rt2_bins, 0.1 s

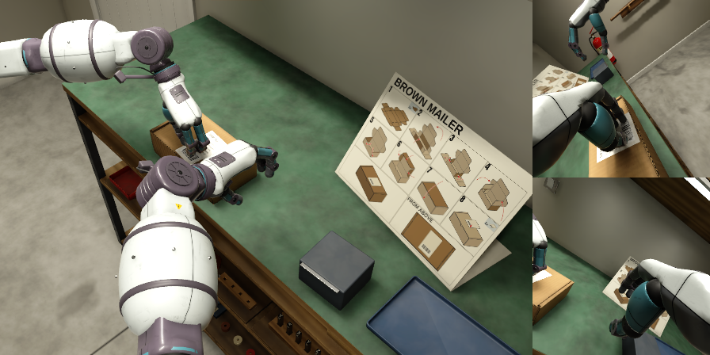R 727 -276 1048, 42 -1 -91, 91 1 42, 63, tips 21 16 153, 30 99 155, 6 100 155. L 761 -5 949, 3 -2 -100, 5 100 -2, 20, tips 17 -37 154, 30 -78 155, 6 -77 154. Base. Camera 243 -848 1866, 46 50 -73, 73 -69 -1

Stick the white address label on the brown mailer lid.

0 128 128 128 128 128 128 121 128 128 128 128 128 128 128 128 128 128 128 128 128 128 128 217 128 128 128 128 128 127 128 128 128 128 128 128
